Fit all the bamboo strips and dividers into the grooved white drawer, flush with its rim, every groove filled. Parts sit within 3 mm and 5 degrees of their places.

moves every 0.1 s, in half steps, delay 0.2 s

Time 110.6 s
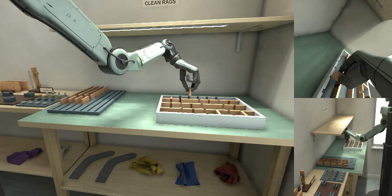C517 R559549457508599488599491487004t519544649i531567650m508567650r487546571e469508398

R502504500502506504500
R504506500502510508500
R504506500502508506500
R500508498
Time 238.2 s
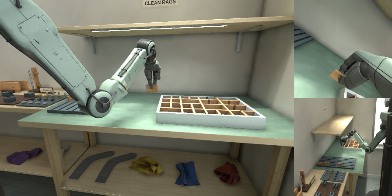C517 R510547471507599513531485594004t519544648i530567650m508568649r487545571e454543380

R615500464498548498500
R615498464496548498500
R614500462496548498500
R614500460498548498500
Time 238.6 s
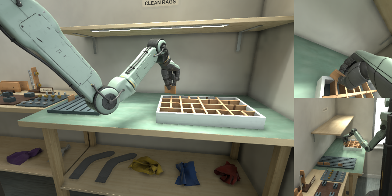C517 R536547463511599508563486576004t519544648i530567650m508567649r487545571e460540381

R614500458498548498500
R614498458498548498500
R614498456496548498500
R612498454496548498500
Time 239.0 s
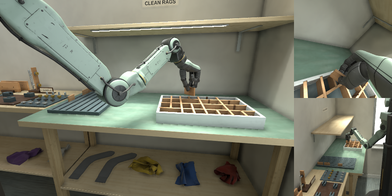C517 R561547453513599502587488548004t519544648i530567650m508567649r487545571e470534383

R608498454498546498500
R598500458498542498500
R585500463498538498500
R573500469498532498500
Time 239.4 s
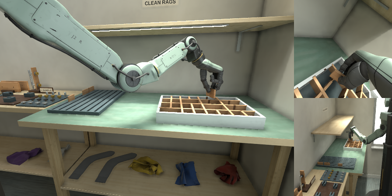C517 R586547442512599496598489515004t519544648i530567650m508568649r487545571e482522386

R561500474498526498500
R551502480498520498500
R539508485498516500500
R524512491500512500500
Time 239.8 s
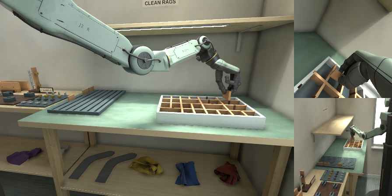C517 R601547434511599493599489492004t519544648i530567650m508567649r487545571e493507389

R510506496
hold
hold
hold
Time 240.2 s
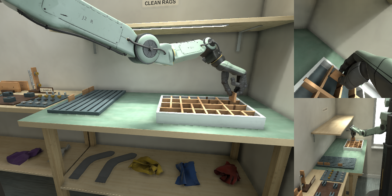C517 R606549432510599492598489485004t519544648i530567650m508567649r487545571e497498390

R502504502
R502508502498500500500
R500508502
R500508502
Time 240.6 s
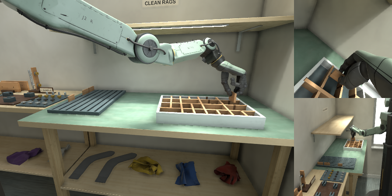C517 R606550432510599492598488485004t519544648i530567650m508567649r487545571e497498390

R500508500
R500506500
R500506502
hold
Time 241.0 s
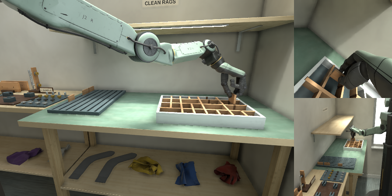C517 R606552433510599491598488485004t519544648i530567650m508567649r487545571e498496391

R500502500506500500500
R500504498510500498500
R498508494510500498500
R498506494508500498500
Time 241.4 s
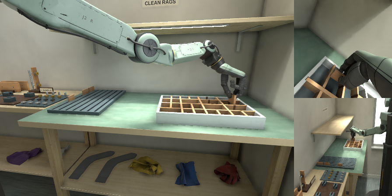C517 R606552433510599494598489484004t519544648i530567650m508568649r487545571e498497390

hold
R500500500502500500500
hold
hold
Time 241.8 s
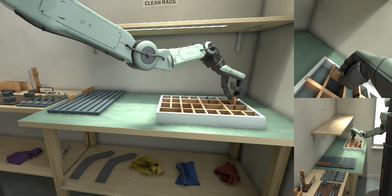C517 R606553432512599498598488484004t519544648i530567650m508568649r487545571e496503388

R500512498502502502500
R500522498
R500526500502502500500
R500526500
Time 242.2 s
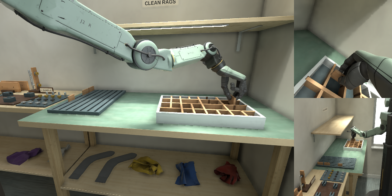C517 R606555432510599499598490483004t519544648i530567650m508568649r487545571e496503388

R500524500
R500522500
R500518500
R500514500
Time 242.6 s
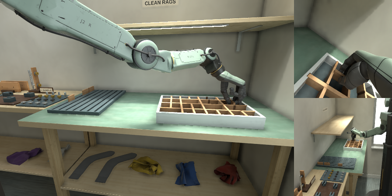C517 R606561432511599500598490482004t519544648i530567650m508568649r487545571e496502388

hold
R500502500
hold
hold
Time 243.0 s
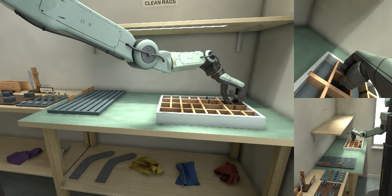C517 R606563432511599500598489482004t519544648i530567650m508568649r487545571e496502388

Rt501507498i499496499m500497499
R500500500t500501500i500499500m500499500
Rt500499500i500501500m500501500
R500500500
Rt500500499i500501500m500501500
R500498500t500499500i500501500m500501500
R500494500t500497500i500504500m500504500
R500488500i500503500m500503500
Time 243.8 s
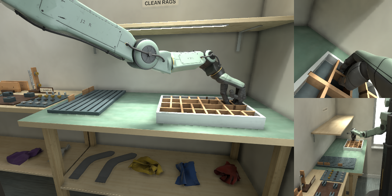C517 R606563432511599500598489482008t519542648i531569650m508569649r487545571e496502388

R500468500i500503500r500501502
R498448504500498500500i500502500m500501500r500501505
R479450517500490500500t501500500r500501505
R455464536500480500500r500502505
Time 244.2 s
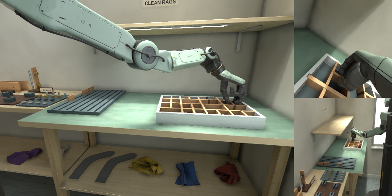C517 R606558432511599500598489483014t519539648i530572650m508572649r487546572e496503388

R432480557500470500500r500502504
R415492573500462500500
R407500579498458500500r500501502
R403500578500456500500
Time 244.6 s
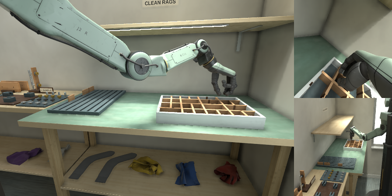C517 R595551442511599502599489500014t519539648i530573650m508573649r487548578e490512388

R403502576500456500500
R401502572500456500500
R397502570502456500500
R395502566502454500500
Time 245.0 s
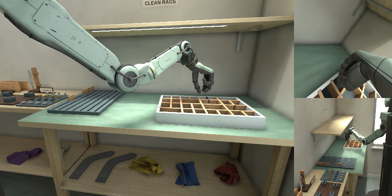C517 R573551459511599505594488533014t519539648i530573650m508573649r487549580e479523389

R396502562500454500500
R394500560500454502500
R390500556502452502500
R388502552502452502500
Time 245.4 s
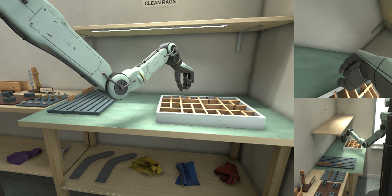C517 R550551473510599508577487562015t520539648i530573650m508573649r487549580e469530389

R388502548502452500500
R386500544502450500500
R382500538502450502500
R383502534500452502500
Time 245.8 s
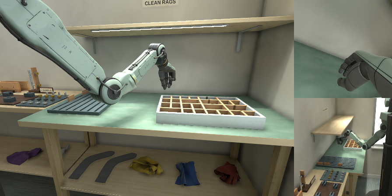C517 R526551485507599512549486586015t520539648i530573650m508573649r487549580e462534390

R381502529500450502500
R381500525502450502500
R379500517502450502500
R379502513502450502500
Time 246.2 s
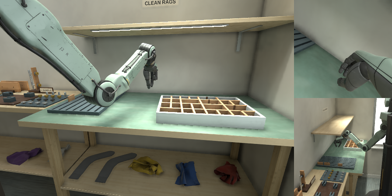C517 R499550492502599514514485598015t520539648i530573650m508573649r487549580e456537390

R380500509502452502500
R378500505500452504500
R378502499500452504500
R378502495500452502500
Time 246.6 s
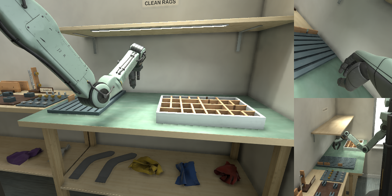C517 R472550495497599516478484596015t520539648i530573650m508573649r487549580e449539391

R378502489500452502500
R376500485502452504500
R379500483502452504500
R379500479500454502500
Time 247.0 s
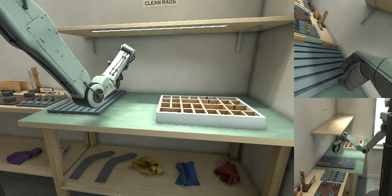C517 R445551493491599514445484582015t520539648i530573650m508573649r487549580e443540393

R379500473500456502500
R381500471500456504500
R383500468500456504500
R385502464498456502500
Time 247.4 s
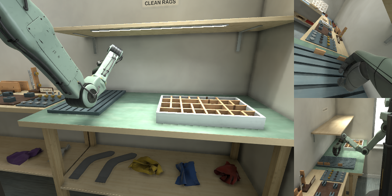C517 R418551488486598511420482558015t520539648i530573650m508573649r487549580e435541395

R389502464498458502500
R397502466500462502500
R413506471500468502500
R431510477500476504500
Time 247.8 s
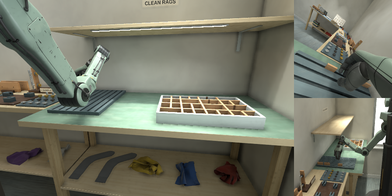C517 R393551480483598506406482529015t520539648i530573650m508573649r487549580e426540397

R458520486500486502500
R482526493498494502500
R496518498498498502500
R500506500
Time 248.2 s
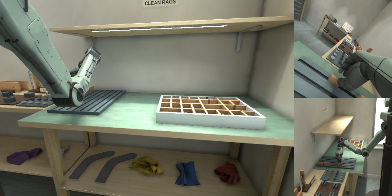C517 R381554476482598503403482514015t520539648i530573650m508573649r487549580e420541397

hold
hold
R500512500
R500526500
R500528498
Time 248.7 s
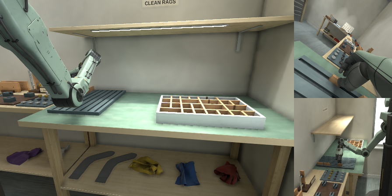C517 R380556476481598502403481514015t520539648i530573650m508573649r487549580e420541397

R500524500
R500516500
R502510500
hold
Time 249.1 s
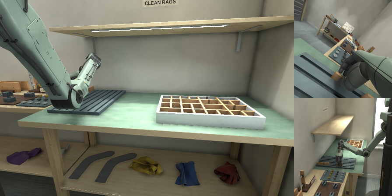C517 R380561476481598502403481514015t520539648i530573650m508573649r487549580e420542395

hold
hold
Rt500503500i500496500m500498500
Rt500504500i500495500m500496500
Ri500494500
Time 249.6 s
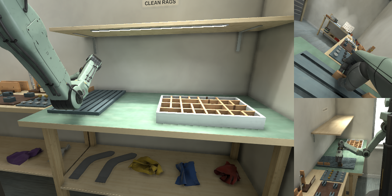C517 R381563476481598502403481514014t520539648i531573650m508573649r487549580e420542395

Rt500504500i500494499m500496500
Rt500499500i500494499m500496500
Ri500500499m500496500
Rt500505499i499498500m500500499
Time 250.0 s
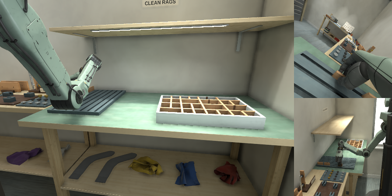C517 R381563476481598502403481514006t520542649i531567650m508569650r487549580e420542395

Rt501512497i499497499m500499499r500500497
Rt501517495i499493498m500497498
Ri499492497m500494497r500500496
Rt501515495i498491497m500493497r500500497
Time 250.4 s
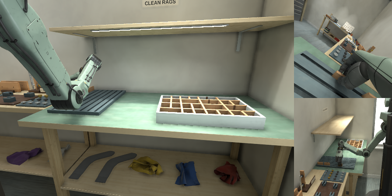C517 R381563476481598502403481514005t520544649i531567650m508568650r487549578e420542395

Rr500500497
Rr500500497
Rt502515495r500501497
hold
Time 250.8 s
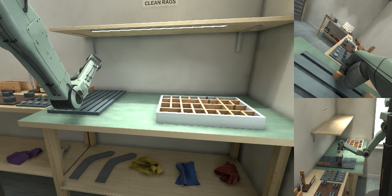C517 R381563476481598502403481514004t519544648i531567650m508568649r487549574e420542395

Rr500497499
Rr500497499
hold
Rr500498499
hold
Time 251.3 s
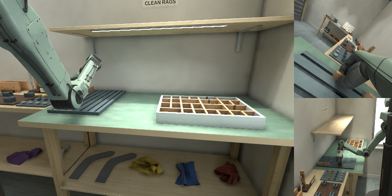C517 R381563476481598502403481514004t520544648i531567650m508568649r487547571e420542395

hold
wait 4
R498496500
R498490500
R500480500
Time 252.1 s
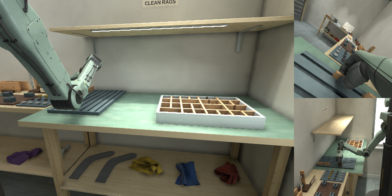C517 R381563476481598502403481514004t520544648i531567650m508568649r487545570e420542395

R500472498
R500468500
R500464500
R500464500
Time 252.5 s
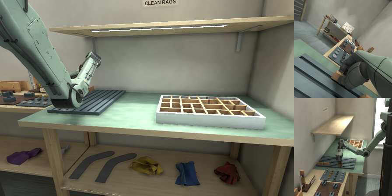C517 R380558475481598502403481514004t520544648i530567650m508568649r487545570e420542396

R504466502500502500500
R522468511500508500500
R543474522500518500500
R571484535500530500500
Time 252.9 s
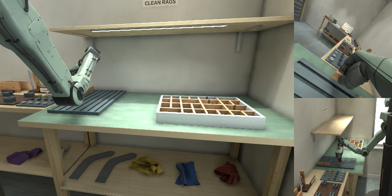C517 R381550476481598503403481515004t520544648i530567650m508568649r487545570e420540399

R592492546500538498500
R606498550502544498500
R610500550502546498500
R612500548500548498500
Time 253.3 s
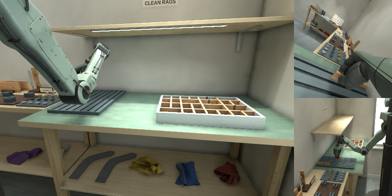C517 R398547485483598507410482538004t520544648i530567650m508568649r487545570e426539400

R612500544500550496500
R615500540500550496500
R617500536502550496500
R619500533502552496500
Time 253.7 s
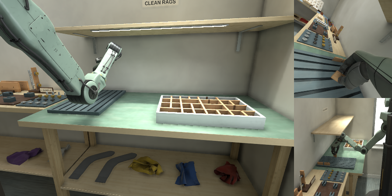C517 R424547495488598512430483569004t520544648i530567650m508568649r487545570e435538399

R619500527500554496500
R619500521500554496500
R621500517500554496500
R622500511498554496500
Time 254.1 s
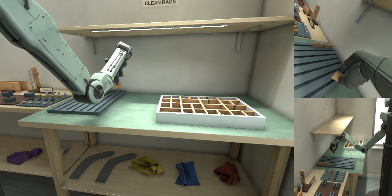C517 R451547502495599515462484591004t520544648i530567650m508568649r487545570e441537398

R622500505498556494500
R622500497498556494500
R622500491498556496500
R621500485500556496500
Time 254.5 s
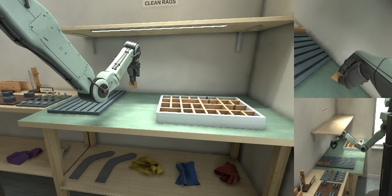C517 R478547503503599514502486599004t520544648i530567650m508568649r487545570e447536398

R621500479498556496500
R619500473498554496500
R617498468498554496500
R616500460496556498500
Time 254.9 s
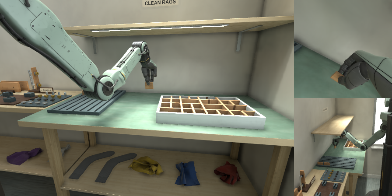C517 R506547499509599510542487590004t520544648i530567650m508568649r487545570e452533398

R614498456496554498500
R612500450498552498500
R610500446498552498500
R608500440496552498500
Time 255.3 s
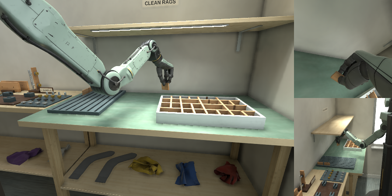C517 R531547490512599503575489565004t520544648i530567650m508568649r487545570e459529399

R605500436496550498500
R603500432498550500500
R601500430498548500500
R595498430496544498500
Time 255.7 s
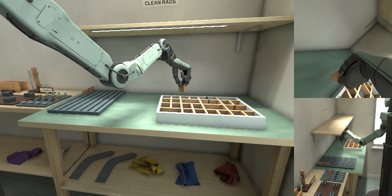C517 R555547476512599497594490532004t520544648i530567650m508568649r487545570e468522401

R585500431496542500500
R572502441498536500500
R560504452498528498500
R541508466498520498500
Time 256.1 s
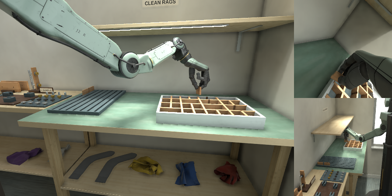C517 R575547460509599492600491499004t520544648i530567650m508568649r487545570e479512401

R527512479500514500500
R512508490
hold
hold
